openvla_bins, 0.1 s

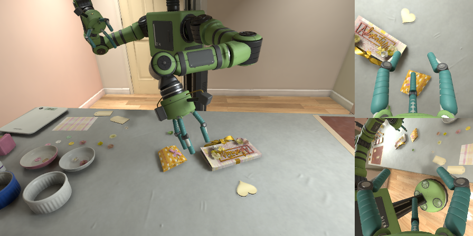R -295 -322 798, 55 81 -20, -82 48 -31, 102. L 46 74 521, 38 92 10, -25 21 -94, 66. Camera 412, -4 -86 -50

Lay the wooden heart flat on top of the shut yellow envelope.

128 128 128 128 128 128 255 139 133 123 135 116 132 164
